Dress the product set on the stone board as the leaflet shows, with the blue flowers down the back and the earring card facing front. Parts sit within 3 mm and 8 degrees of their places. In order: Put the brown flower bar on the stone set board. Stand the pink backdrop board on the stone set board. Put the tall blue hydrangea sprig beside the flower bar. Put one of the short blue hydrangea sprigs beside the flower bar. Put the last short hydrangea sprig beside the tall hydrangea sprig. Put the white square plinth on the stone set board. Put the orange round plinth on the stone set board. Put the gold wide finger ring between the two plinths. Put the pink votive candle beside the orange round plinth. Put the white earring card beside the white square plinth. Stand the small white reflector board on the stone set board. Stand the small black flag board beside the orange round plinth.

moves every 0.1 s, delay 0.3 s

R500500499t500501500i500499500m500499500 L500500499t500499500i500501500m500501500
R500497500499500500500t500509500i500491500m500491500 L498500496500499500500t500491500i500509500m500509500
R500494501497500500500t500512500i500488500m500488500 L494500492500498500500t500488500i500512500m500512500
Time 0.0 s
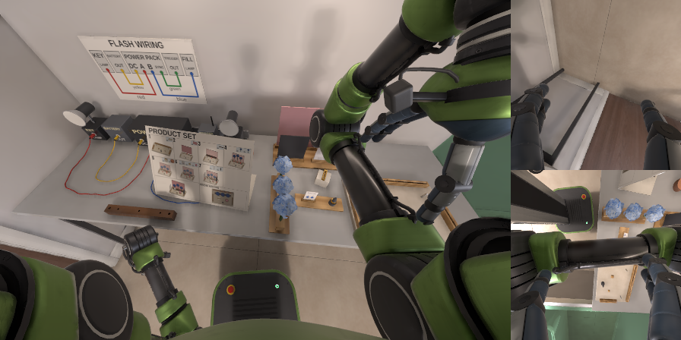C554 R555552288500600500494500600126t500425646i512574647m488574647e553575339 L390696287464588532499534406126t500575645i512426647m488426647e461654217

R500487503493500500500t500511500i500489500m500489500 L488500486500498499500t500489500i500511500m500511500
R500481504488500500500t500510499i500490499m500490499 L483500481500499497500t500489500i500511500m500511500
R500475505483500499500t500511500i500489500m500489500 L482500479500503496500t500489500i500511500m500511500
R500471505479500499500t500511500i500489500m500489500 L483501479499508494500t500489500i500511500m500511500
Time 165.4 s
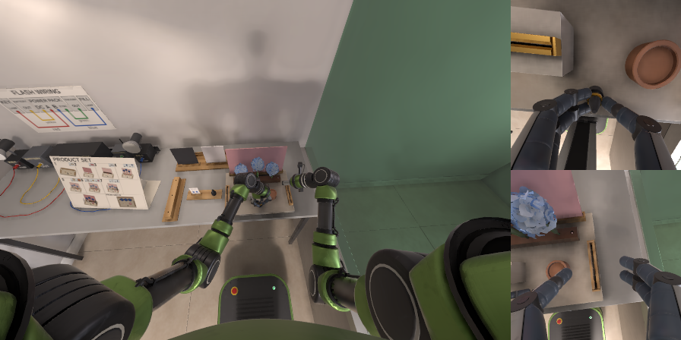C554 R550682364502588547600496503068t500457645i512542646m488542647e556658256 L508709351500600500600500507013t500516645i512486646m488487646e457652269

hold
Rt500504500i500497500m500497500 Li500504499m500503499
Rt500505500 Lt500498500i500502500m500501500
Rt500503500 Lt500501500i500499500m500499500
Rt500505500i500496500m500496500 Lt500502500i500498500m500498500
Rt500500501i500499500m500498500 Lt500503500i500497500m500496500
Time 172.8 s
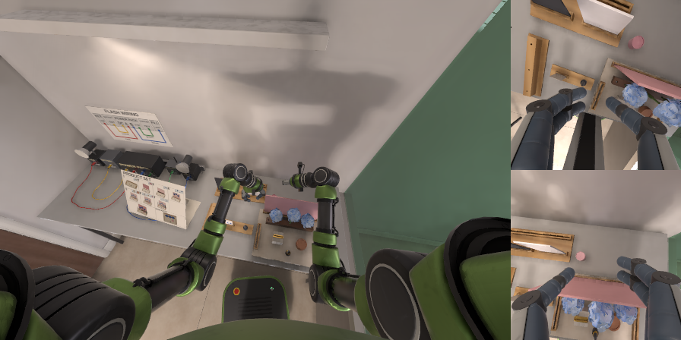C553 R550681365502588548600496503061t500461646i512538646m488538647e556658258 L498691350499600502600501505027t500523646i512478646m488478646e453653269

B542503530
B533503524
B522501517
B510500508
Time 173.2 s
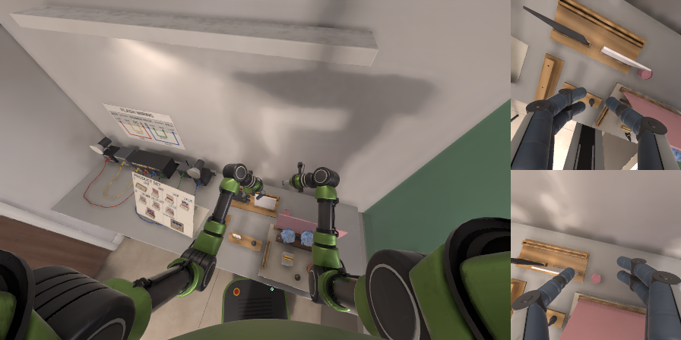C554 R550682363502588547600496503061t500461646i512538646m488538647e556658253 L498692348499600501600500505027t500523646i512478646m488478646e454653265

hold
hold
hold
hold
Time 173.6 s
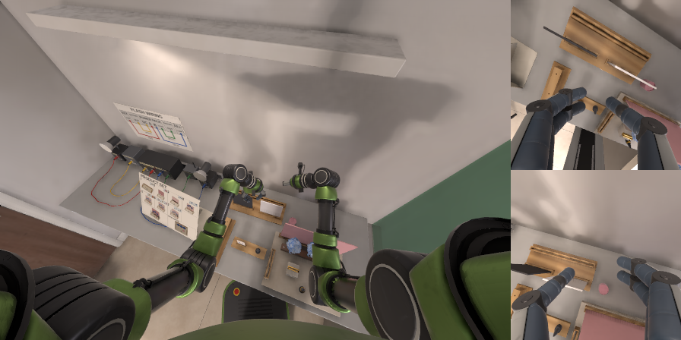C554 R551682362502588547600496503061t500461646i512538646m488538647e557658253 L499691348500600501600500505027t500523646i512478646m488478646e454654265

hold
R500506500498499500500
R501513495497498499500
R504524488494496499500 L500499497
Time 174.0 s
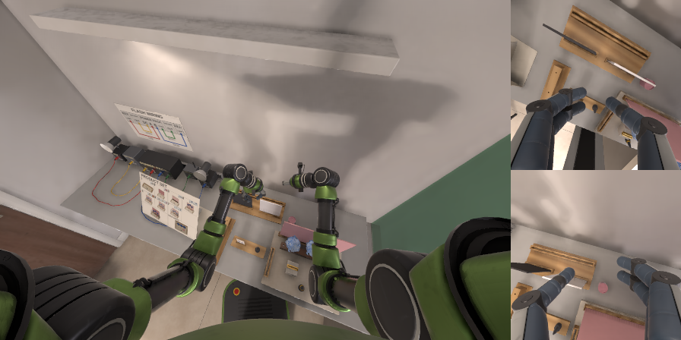C554 R550682364502588548600496503061t500461646i512538646m488538647e556658257 L498691349499600501600501505027t500523646i512478646m488478646e454653268

R506536483492493498500
R508548479488491498500
R509558477486489497500
R509563476484488497500
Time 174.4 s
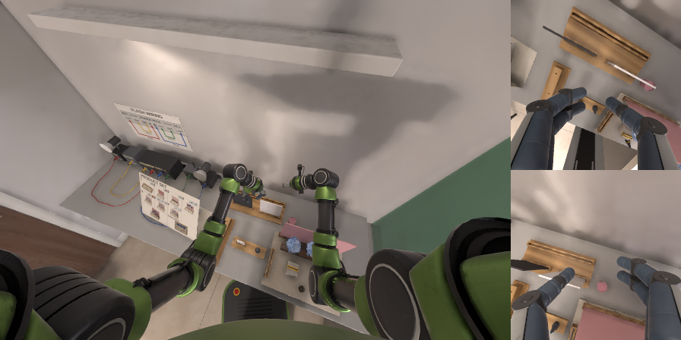C554 R551688361501590543600495506061t500461646i512538646m488538647e556658255 L498691349499600501600500505027t500523646i512478646m488478646e454654267

R509566475484487497500
R508567475484487498500
R507567475484487498500
R505566476485487498500
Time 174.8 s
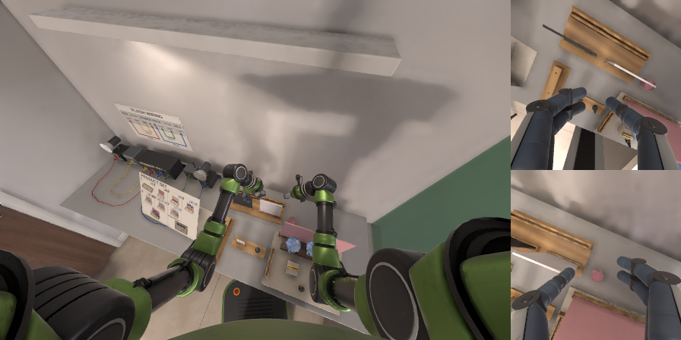C554 R554707354500596529598495519061t500461646i512538646m488538647e557658257 L498691349499600501600501505027t500523646i512478646m488478646e454653267

R503564478485487498500
R502557481486488498500
R501549484488489498500
R500536488492492498500
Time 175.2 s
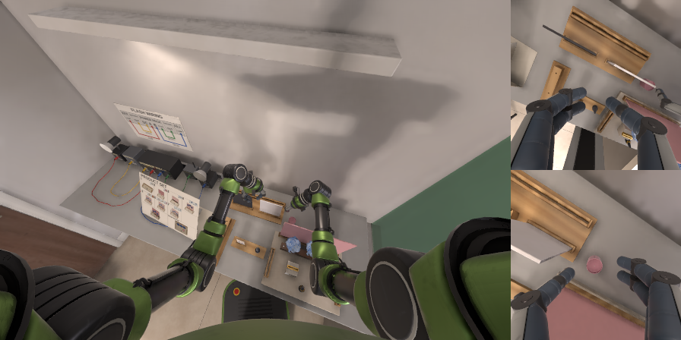C554 R556728347499599512594497533061t500461646i512538646m488538647e558657262 L498691349499600501600501505027t500523646i512478646m488478646e454654267

R499524491494494499500
R499513494497497499500
hold
hold
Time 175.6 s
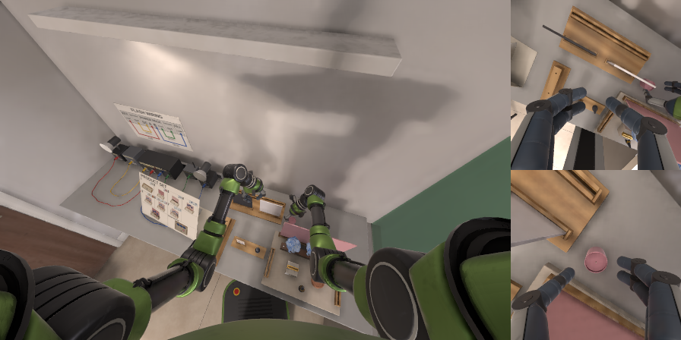C554 R556741342500600501590500543061t500461646i512538646m488538647e559655269 L498691349499600501600501505027t500523646i512478646m488478646e454654266

hold
hold
R500502500
R500506500
R500513500
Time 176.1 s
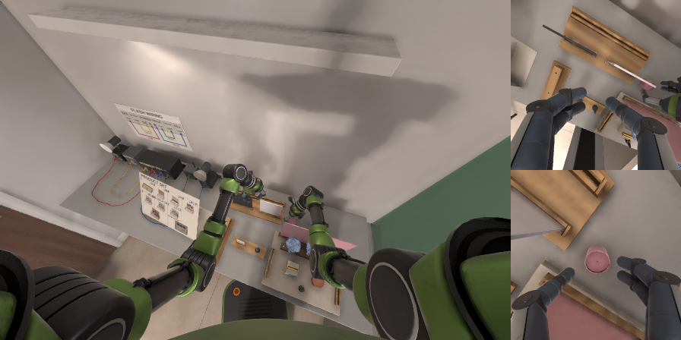C554 R556743342500600500590500544061t500461646i512538646m488538647e559655270 L498691349499600501600501505027t500523646i512478646m488478646e454654267

R500518499
R500522499
R500522499
R500518499
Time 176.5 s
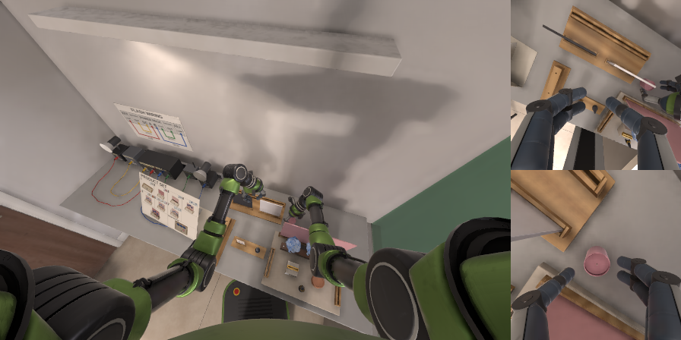C554 R556746342500600500590500544061t500461646i512538646m488538647e559654272 L498691349499600501600501505027t500523646i512478646m488478646e454654267

R500512499
R499506499
hold
hold
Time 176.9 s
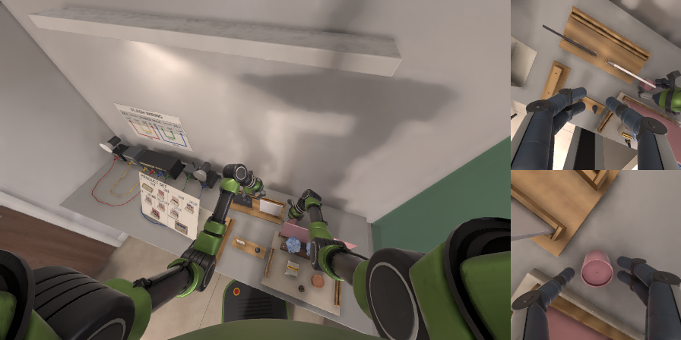C554 R557753342500600499590500544061t500461646i512538646m488538647e560653276 L498691349499600501600501505027t500523646i512478646m488478646e454654267

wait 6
Rt500505499i500495500m500495500 Lt500499500
Lt500496499i500503500m500503500
Rt500505500i500495500m500495500 Lt500497500
Rt500505500i500495500m500495500 Lt500498500i500501500m500501500
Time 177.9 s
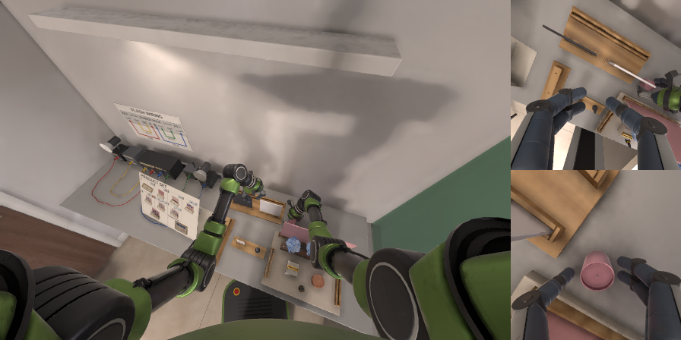C554 R556753342500600500590500544059t500461646i512537646m488537647e560653277 L498691349499600501600501505027t500523646i512478646m488478646e454654267

Rt500505500i500495500m500495500 Lt500495499i500503499m500504499
Rt500505500i500495500m500495500 Lt500499500i500501500m500501500
Rt500505500i500495500m500495500 Lt500497499i500503499m500503499
Rt500505500i500495500m500495500 Lt500500501i500500501m500500501
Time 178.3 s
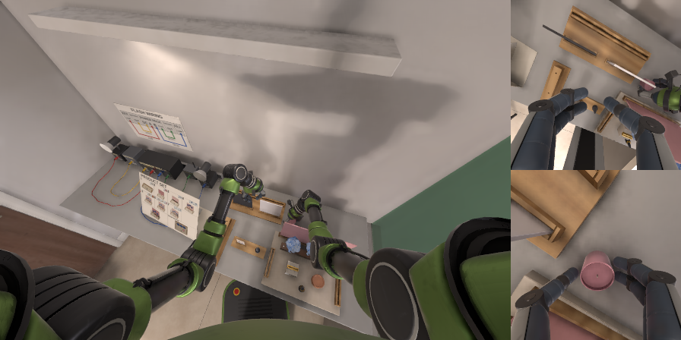C554 R556753342500600500590500544046t500468645i512531647m488531647e560653277 L498691349499600501600501505021t500519645i512481646m488481646e454654267

Rt500505500i500495500m500495500 Lt500497499i500502500m500502500
R499499498t500504499i500497499m500497499 Lt500500501i500499500m500500501
Rt500511497i500492498m500492498 Lt500502500i500500501
Rt500518494i500486496m500486496
R499498499t500519493i500485495m500485495
R500495499t500519493i500484495m500483495 Li500501500
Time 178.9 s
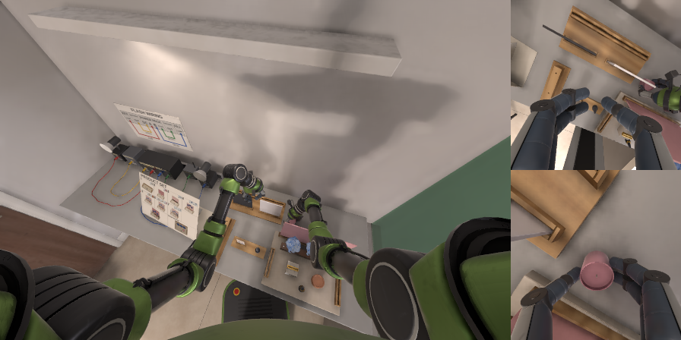C554 R556753342500600500590500544038t500472646i512527647m488527647e560653276 L498691349499600501600501505017t500517645i512483646m488483647e454654267

R500489500
R500482500t500518494
R499471502501502500500
R497460504502503501500
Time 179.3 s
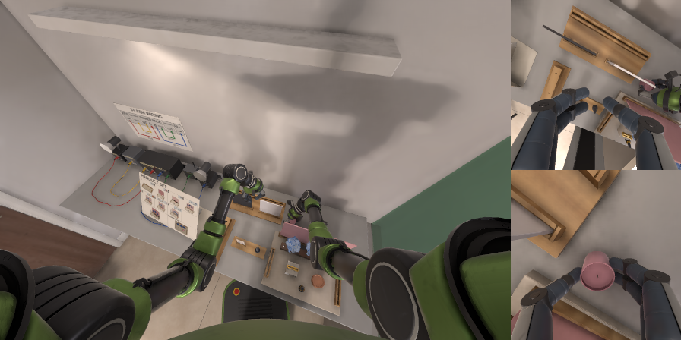C554 R556753342500600500590500544035t500474645i512527646m488527647e560653276 L498691349499600501600501505019t500519645i512482647m488482647e454654267

R496449506502506502500
R494439509503507502500
R493434509504509502500
R490430508505509502500
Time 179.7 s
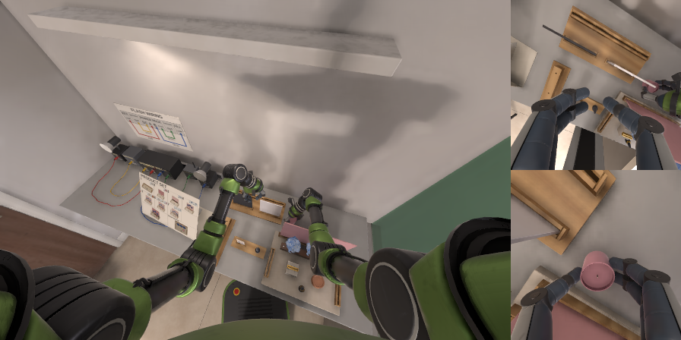C554 R556744343500600501591500542035t500474645i512527646m488527647e559655270 L498691349499600501600501505019t500519645i512483647m488482647e454654267

R487429507506510502500
R484429506506510501500
R482429506507511501500
R481429505507511501500
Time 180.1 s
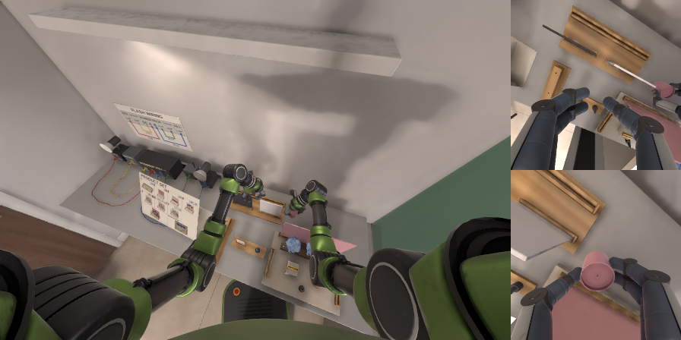C554 R554724346498600505594500534035t500474645i512527646m488527647e558656263 L498691349499600501600501505019t500519645i512483647m488482647e454654267

R480430506507511502500
R480433505506511502500
R482439505506510502500
R484447505505509502500
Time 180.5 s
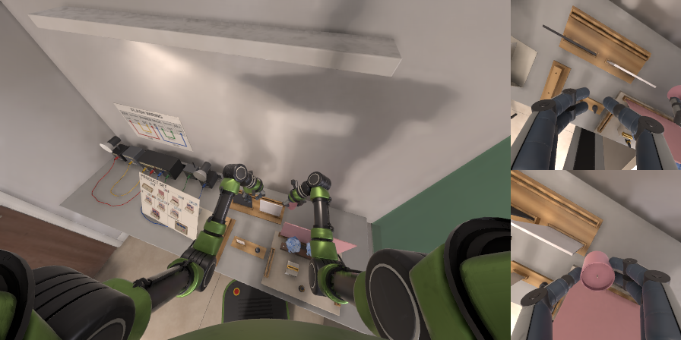C554 R549702349498599513597499523035t500474645i512527646m488527647e556657260 L498691349499600501600501505019t500519645i512483647m488482647e454653267

R488458504504507501500
R491469503503505501500
R495480501502503501500
hold
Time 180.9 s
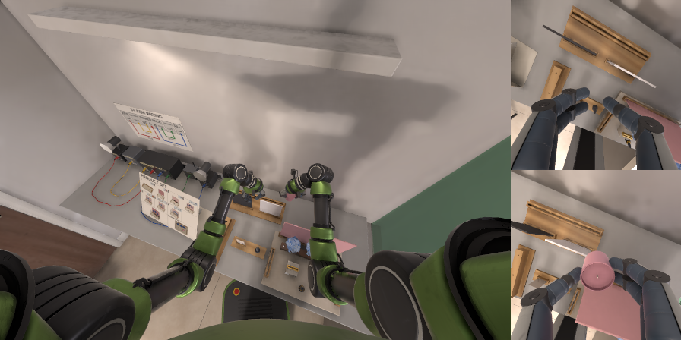C554 R543682351498598520599500511035t500474645i512527646m488527647e556657261 L498691349499600501600501505019t500519645i512483647m488482647e454653267

hold
hold
hold
hold
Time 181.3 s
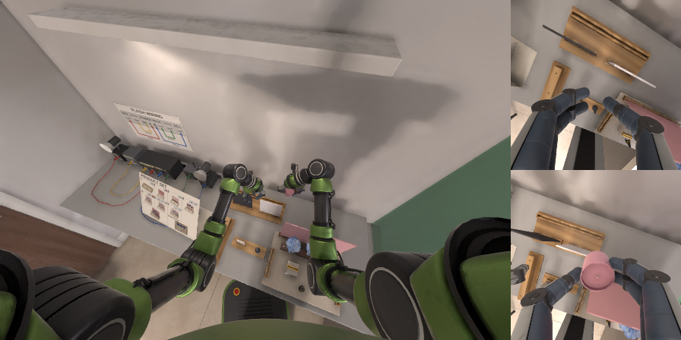C554 R542678351498598521600500509035t500474645i512527646m488527647e556657261 L498691349499600501600501505019t500519645i512483647m488482647e454654267

B498503494
R499499499 B496510484
B493518471
B490524460
B487530449
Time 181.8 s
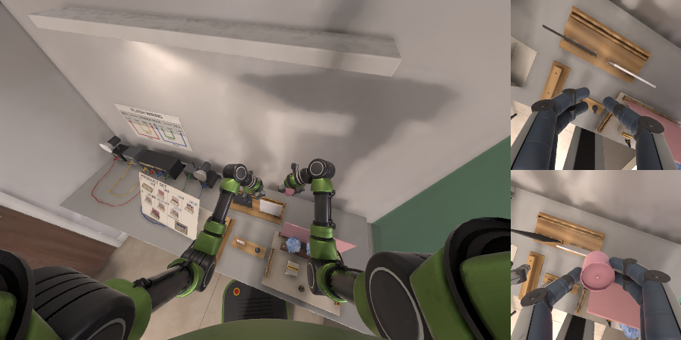C554 R542678351498598521600501508035t500474645i512527646m488527647e555657260 L498692348499600501600501505019t500519645i512483647m488482647e453653266

B486537440
B485542432
B484545426
B483547421
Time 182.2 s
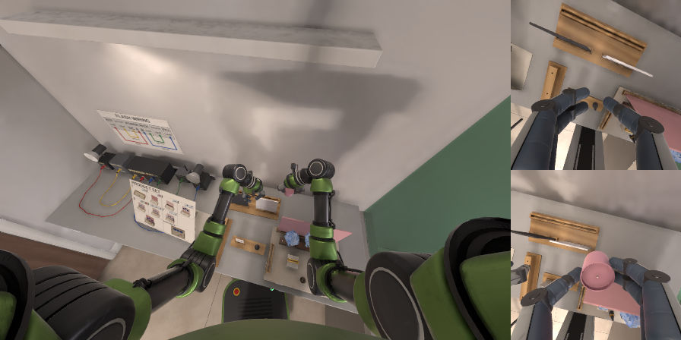C554 R541677351498598521600501508035t500474645i512527646m488527647e554657259 L498691348499600501600501505019t500519645i512483647m488482647e452654266

B482549418
B482550417
B482550419
B483548422
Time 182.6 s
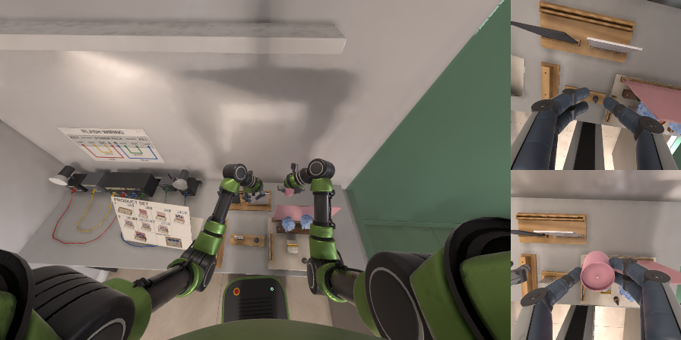C554 R542678352498598521600501508035t500474645i512527646m488527647e554657259 L498691349499600501600501505019t500519645i512483647m488482647e453653267

B484544427
B485540434
B487535442
B489529452
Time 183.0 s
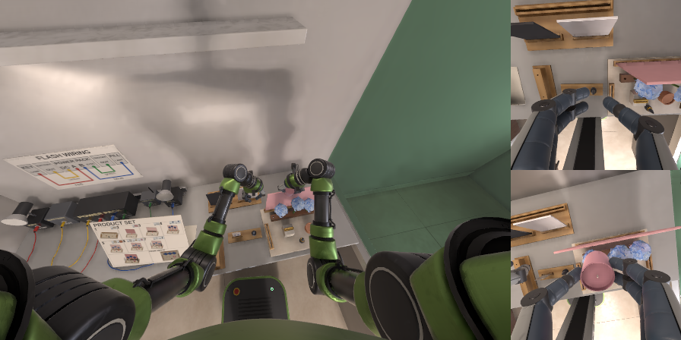C554 R542677352498598521600501508035t500474645i512527646m488527647e555657260 L499691349499600501600501505019t500519645i512483647m488482647e453653268

B491522462
B493515474
B497508486
hold
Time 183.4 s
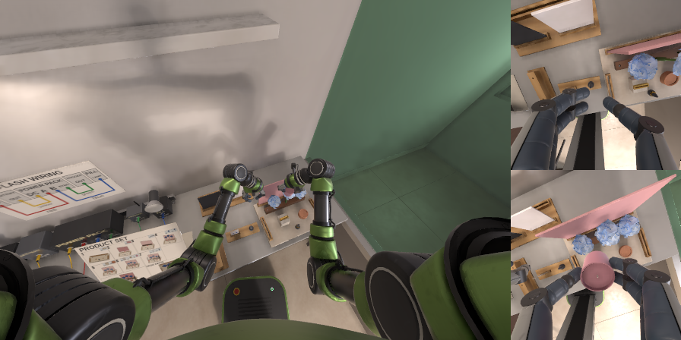C554 R542677352498598521600500508035t500474645i512527646m488527647e556657261 L499691349500600501600500505019t500519645i512483647m488482647e455653268

hold
hold
hold
hold
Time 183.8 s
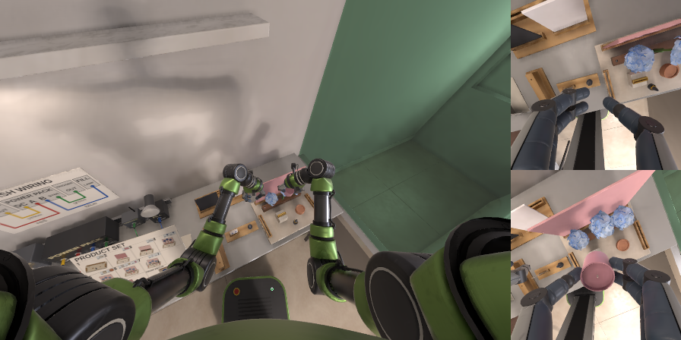C554 R542677352498598521600500508035t500474645i512527646m488527647e556657262 L499691349500600501600500505019t500519645i512483647m488482647e455653267

hold
L497502497501502500500
L495506496502505500500
L491512494503509499500
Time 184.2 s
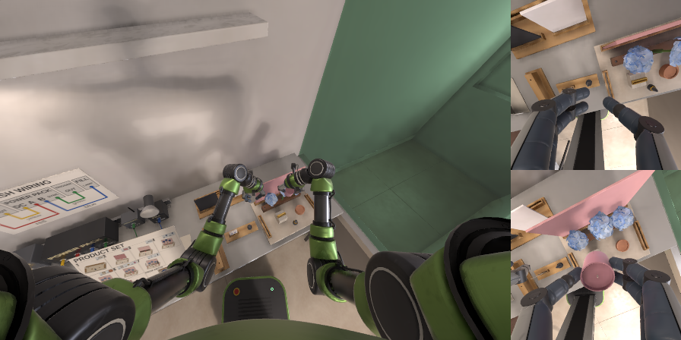C554 R542678351498598521600501508035t500474645i512527646m488527647e556657261 L498691349499600501600501505019t500519645i512483647m488482647e454654266

L486517490505513499500
L481523487506518498500
L478527483508521498500
L476529482508523498500
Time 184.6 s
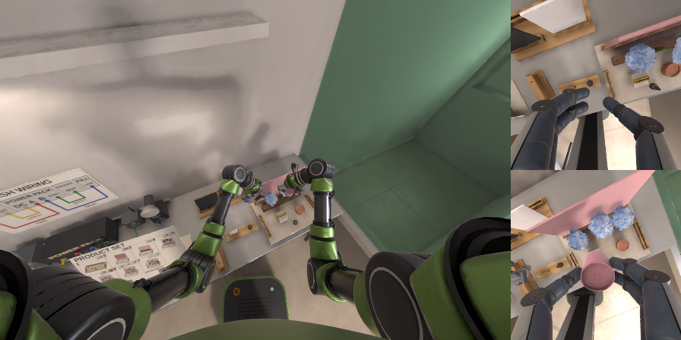C554 R542678352498598521600501508035t500474645i512527646m488527647e556657261 L497694348500600503600500500019t500519645i512483647m488482647e453654264

L475531480509524498500
L475531480509524498500
L476531480509524497500
L476531480509524497500
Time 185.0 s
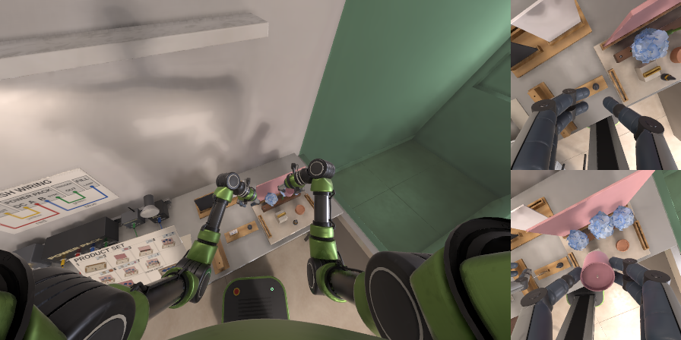C554 R542677352498598521600501508035t500474645i512527646m488527647e556657262 L491702344503599511598499478019t500519645i512483647m488482647e449656257

L476530479509524497500
L475530478509525498500
L475530479509525498500
L475530478509525497500
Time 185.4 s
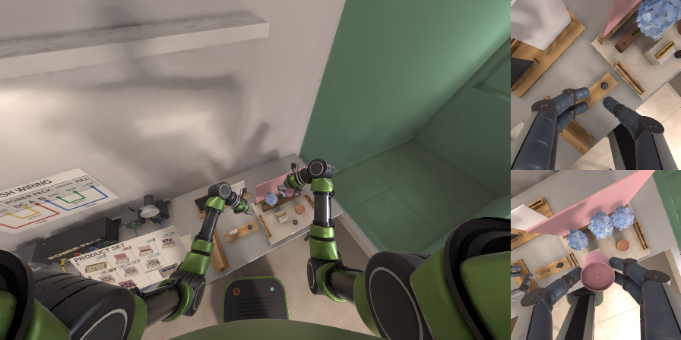C554 R542678352498598521600501508035t500474645i512527646m488527647e556657262 L482713337511597520587500451019t500519645i512483647m488482647e446658249

L476530478509524497500
L476530477509524497500
L477528477509524497500
L478526478508522497500
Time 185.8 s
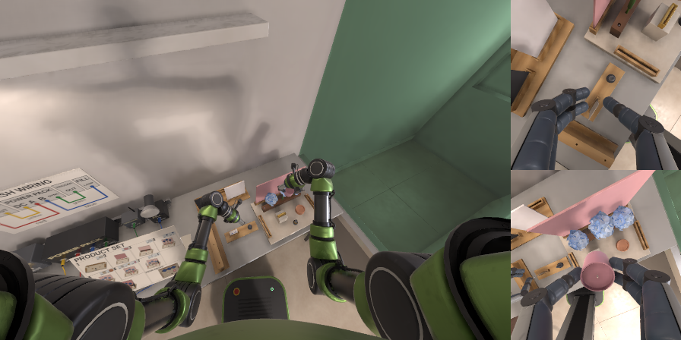C554 R542677352498598521600501508035t500474645i512527646m488527647e556657262 L476721332519595524573503432019t500519645i512483647m488482647e445658244

L481522480507520497500
L485517485506515498500
L489512488504511499500
hold
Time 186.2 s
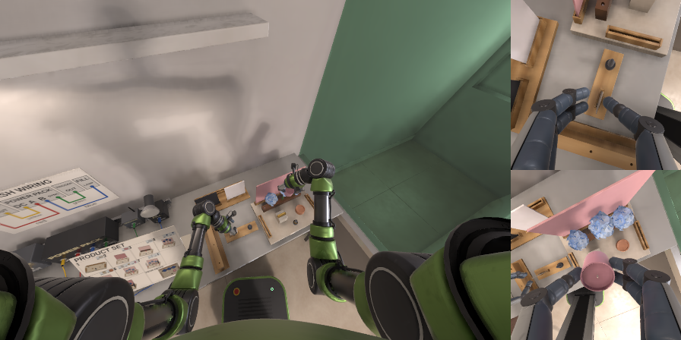C554 R542677352498598521600501508035t500474645i512527646m488527647e556657262 L469730325529592527554508416019t500519645i512483647m488482647e445658240

L497503496501503500500
hold
hold
hold
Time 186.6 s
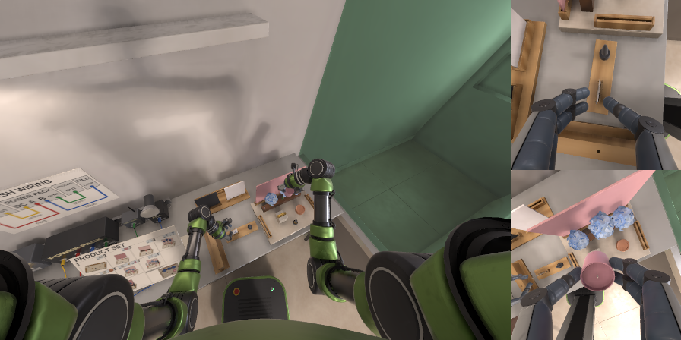C554 R542678352498598521600500508035t500474645i512527646m488527647e556657262 L465734322534590528544511411019t500519645i512483647m488482647e445658239

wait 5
L502502499
L503506499
L506512500501501500500
L508517501
Rt500517495i500483495m500483495 L509521502501500501500
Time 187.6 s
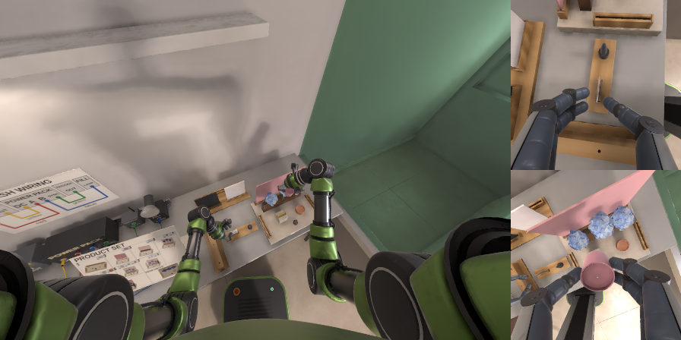C554 R542678352498598521600500508035t500474645i512527646m488527647e556657262 L465734322534590528544511411019t500519645i512483647m488482647e445658240

L509521502
L507517502
L505512502
hold
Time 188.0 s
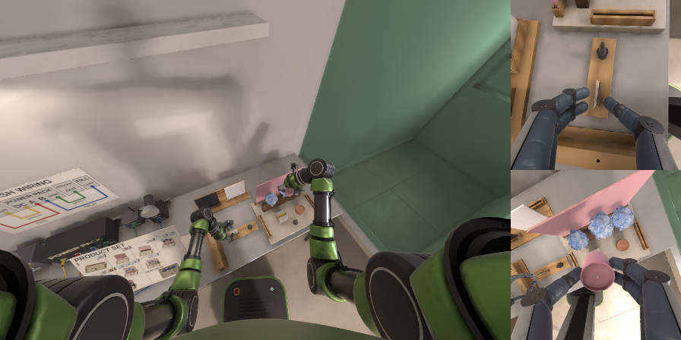C554 R542678352498598521600500508035t500474645i512527646m488527646e556657262 L468740323534590528543512411019t500519645i512483647m488482647e445658242

hold
hold
hold
Lt500497501i500505500m500505500
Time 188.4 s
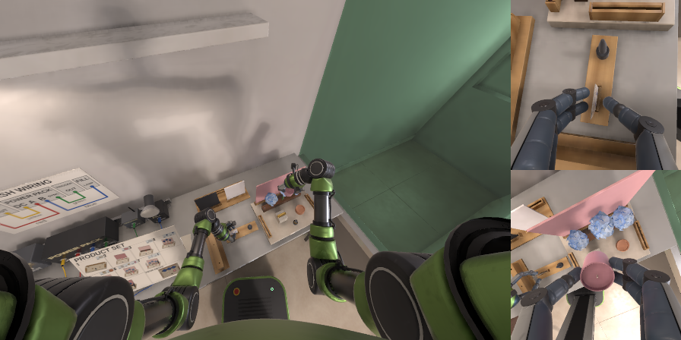C554 R542678352498598521600500508035t500474645i512526646m488526646e556657262 L469744324533590528544512411019t500519645i512483647m488482647e445658243

Lt500496501i500506500m500506500
Lt500496500i500506499
Lt500494500i500506500m500506500
Lt500494500i500506500m500506500
Lt500495500i500505500m500506500
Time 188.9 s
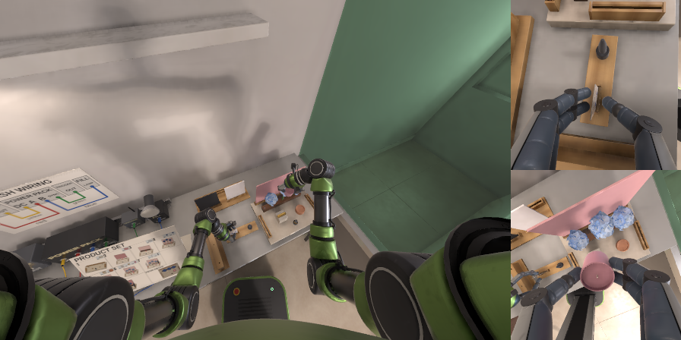C554 R542678352498598521600500508035t500474645i512526646m488526646e556657262 L469744324533590528544512411011t500516646i512488647m488487647e445658243

Lt500494500i500505500m500506500
Lt500498499i500502499m500502499
Lt500492496i500507497m500506497
Lt500486492i500512494m500511494
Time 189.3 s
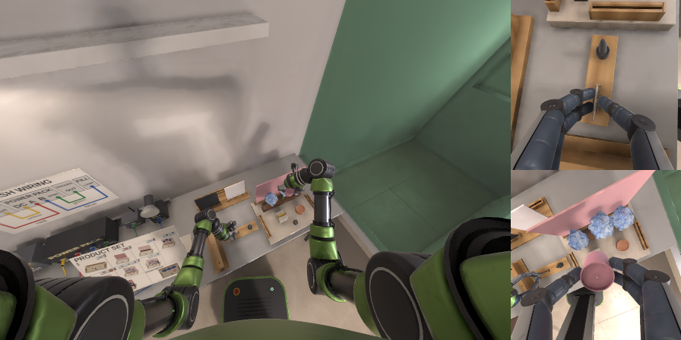C554 R542678352498598521600500508035t500474645i512526646m488526646e556657262 L469744324533590528544512411000t500510646i512493647m488492647e445658243

R500499500 L501499499t500482490i500514492m500514492
R502499505499502500500 L501497499t500484491i500514493
R506500511498503500500 L501493499t500484491i500514493m500514493
R513504521496506501500 L503486500t500484492
R520510527494509501500 L506479502
